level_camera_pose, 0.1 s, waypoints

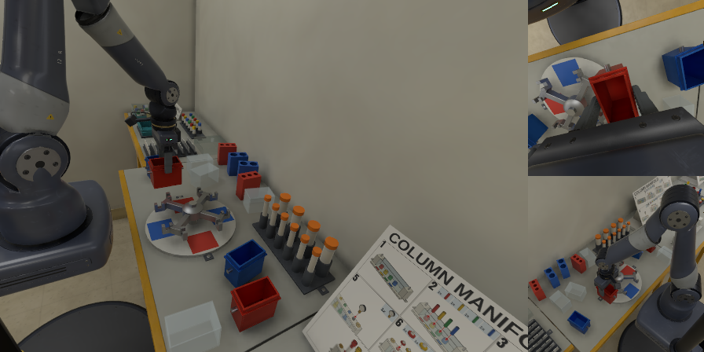R -251 414 713, -1 100 0, -53 0 85, 59. Base. Camera 1363, 7 50 86, 99 -15 0
R437603428499600500447500585059 B500500500

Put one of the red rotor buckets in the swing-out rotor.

R448603424500600499444501583053 B500501500
